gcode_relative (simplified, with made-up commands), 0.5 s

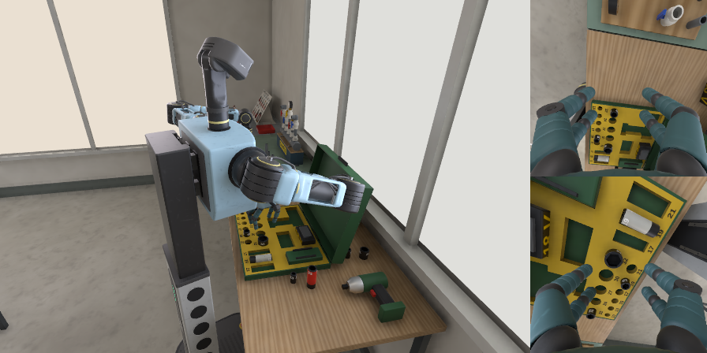R 212 38 146, -6 8 -100, -100 -7 5, 68, tips 18 -42 131, 19 42 131, -19 42 131, -19 -41 131. L 334 430 236, 1 0 -100, 99 -17 1, 61, tips 18 39 131, 19 -39 131, -19 -39 131, -19 39 131. Base. Camera -221 -790 812, 42 79 -45, 88 -48 -1

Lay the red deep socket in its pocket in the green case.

T1 G91 G1 X5.3 Y-101.7 Z-4.0 A-3.5 B15.2 C-34.3 S67.7
T2 G91 G1 X0.1 Y-0.4 Z0.1 A0.0 B0.0 C0.0 S61.8
